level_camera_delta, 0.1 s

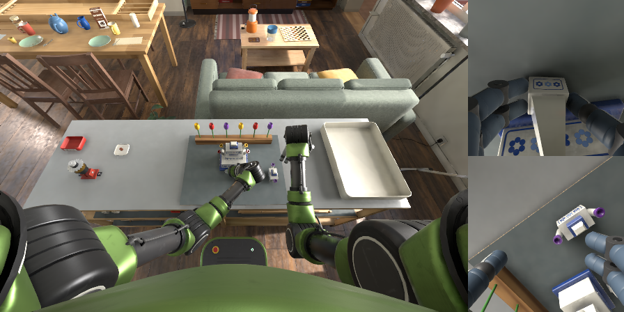R 258 743 440, 0 100 0, -49 0 -87, 76, tips 0 -47 146, 12 46 146, -12 46 147. L 9 901 394, -3 96 29, -98 -9 19, 34, tips 0 27 146, 12 -25 147, -12 -24 147. Base. Head 0 60. Camera 1734, 0 87 49, 100 0 0

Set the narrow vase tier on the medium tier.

R500500500500500500501t500500500i500500500m500500500 L499493495502491494482t500478492i500514495m500516495
